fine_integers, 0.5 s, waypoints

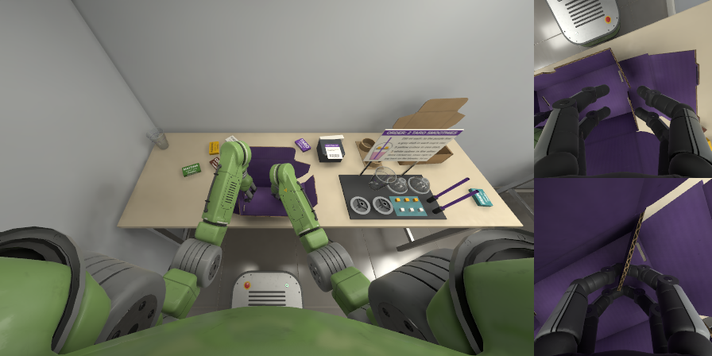R 492 -71 24, 19 -7 -98, -45 -89 -2, 0, tips 19 -6 145, 18 7 142, -18 5 145, -18 -4 145. L 450 107 122, -1 4 -100, 36 93 3, 38, tips 18 27 147, 18 -27 147, -18 -27 146, -18 27 147. Base. Head 0 57. Camera 97 1 787, 55 0 -84, 0 -100 0
49246,-7144,2421,30122,-7241,3101,0,1902,-572,14543,1842,669,14223,-1842,477,14520,-1842,-442,14520,44983,10706,12216,-5676,-30741,-599,3773,1808,2678,14657,1842,-2695,14657,-1842,-2659,14642,-1842,2656,14657,0,0,0,14,9953

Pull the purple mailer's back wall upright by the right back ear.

49154,-7377,1132,30045,-7111,2593,43,1823,2155,12856,1842,-2704,12095,-1842,-3275,11741,-1842,3326,11694,46853,11414,11968,-517,-31399,-1058,3810,1806,2689,14656,1842,-2726,14579,-1842,-2591,14589,-1842,2739,14601,0,-17,1,20,9953
